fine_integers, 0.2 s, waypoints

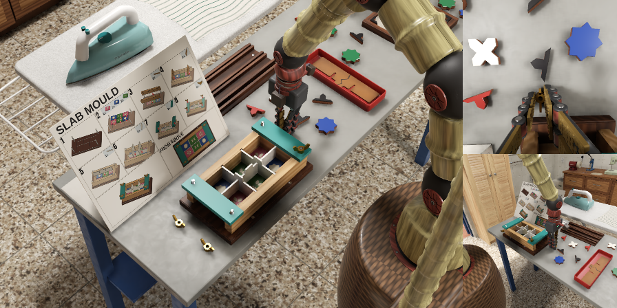R 537 -121 860, 0 0 -100, -100 -2 0, 15. Base. Camera -156 816 2207, 43 -45 -78, -73 -69 0
53726,-12103,85963,-22423,22001,-14,1508,0,0,0

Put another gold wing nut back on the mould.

53799,-12187,87423,-22421,22002,-12,0,2,4,-1
